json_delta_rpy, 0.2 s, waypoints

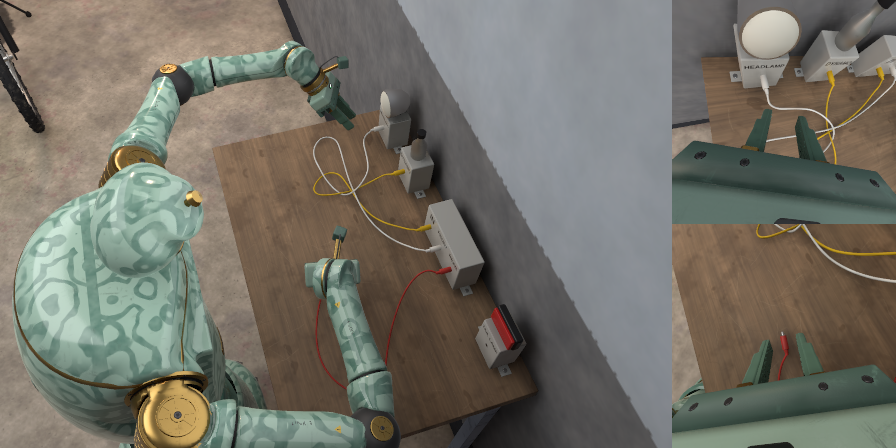R 424 85 71, 12 56 -82, 98 -22 0, 34. L 593 464 109, 54 -37 -76, -41 -90 15, 34. Base. Camera 241 -531 1226, 17 52 -84, 95 -30 0

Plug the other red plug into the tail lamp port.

{"right": {"position": {"x": -4.2, "y": 7.2, "z": -25.7}, "rotation": {"roll": 0.0, "pitch": -0.1, "yaw": -0.1}}, "left": {"position": {"x": -20.8, "y": -4.8, "z": 12.7}, "rotation": {"roll": 4.0, "pitch": 0.4, "yaw": -9.3}}, "base": {"forward": 0.1, "left": 0.0, "turn_left": 0.0}}
